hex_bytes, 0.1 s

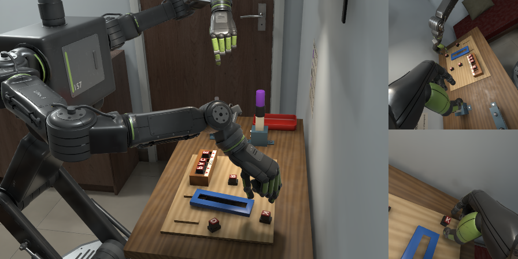R 126 551 750, 0 100 0, 92 0 -39, 20, tips 15 23 125, 15 71 126, 7 44 74, -10 40 66, -21 39 59. L 54 342 1163, 0 100 1, 3 -1 100, 20, tips 15 -22 124, 15 -71 125, 7 -43 74, -10 -40 66, -21 -39 60. Base. Camera 625, -2 44 90, 100 5 0

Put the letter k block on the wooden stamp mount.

7E682F81E800800800CCC800800800800800800800800800800800800800800800800800800800800800CB9800800800800800800800800800800800800800800800800800800
